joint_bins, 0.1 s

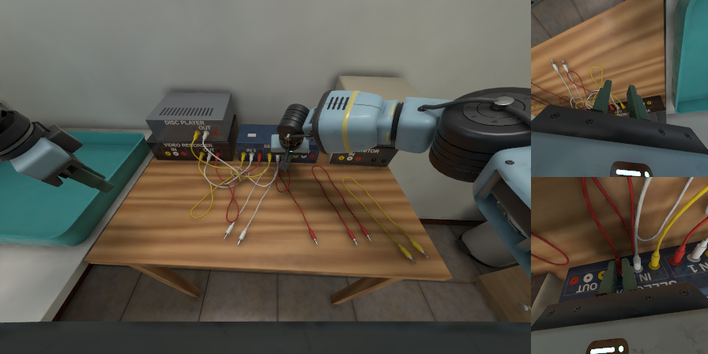R joints 125 12 -115 71 -98 59 -113, 672 -75 47, 40 -1 -92, 4 100 0, 11. L joints 125 77 -79 124 97 -89 13, 431 336 204, 21 -14 -97, 58 82 0, 28. Torso joints 381. Base. Head 0 49. Camera 201 0 481, 66 0 -75, 0 -100 0

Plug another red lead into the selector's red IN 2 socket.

129 129 128 131 127 128 130 1 128 128 128 128 128 128 128 66 128 128 128 128 128 128
